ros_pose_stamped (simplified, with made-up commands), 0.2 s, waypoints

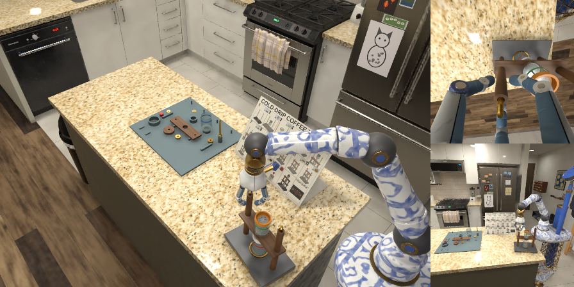R 501 260 232, 0 1 -100, -74 67 0, 31, tips 0 -24 146, 20 11 146, -21 11 147. Base. Camera 51 837 1163, 54 -50 -68, -68 -73 0
pose: {position: {x: 0.5009, y: 0.2599, z: 0.2324}, orientation: {x: -0.406, y: 0.914, z: 0.004, w: 0.003}}
gripper: {position: 0.0310}
thumb: {thumb_x: 0.0000, thumb_y: -0.0236, thumb_z: 0.1461}
index: {index_x: 0.0202, index_y: 0.0109, index_z: 0.1461}
middle: {middle_x: -0.0214, middle_y: 0.0110, middle_z: 0.1467}
base: {forward: 0.0000, left: 0.0000, turn_left: 0.000}

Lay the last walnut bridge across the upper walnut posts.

pose: {position: {x: 0.5017, y: 0.2593, z: 0.2641}, orientation: {x: -0.406, y: 0.914, z: 0.004, w: 0.002}}
gripper: {position: 0.0347}
thumb: {thumb_x: 0.0000, thumb_y: -0.0254, thumb_z: 0.1461}
index: {index_x: 0.0220, index_y: 0.0124, index_z: 0.1461}
middle: {middle_x: -0.0223, middle_y: 0.0130, middle_z: 0.1468}
base: {forward: 0.0001, left: 0.0002, turn_left: 0.000}
